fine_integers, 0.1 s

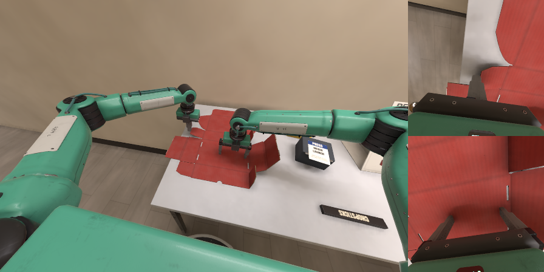R 551 -35 15, 0 0 -100, 0 -100 0, 110. L 657 212 35, 0 1 -100, 0 -100 -1, 0. Base. Camera 132 18 547, 68 14 -72, 21 -98 0
55067,-3473,1483,-31410,-79,8,11000,65733,21158,3538,-31344,-49,65,0,0,0,0

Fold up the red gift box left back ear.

55049,-3470,295,-31317,-139,70,11000,65804,18897,6034,-31442,16,73,0,7,-12,2
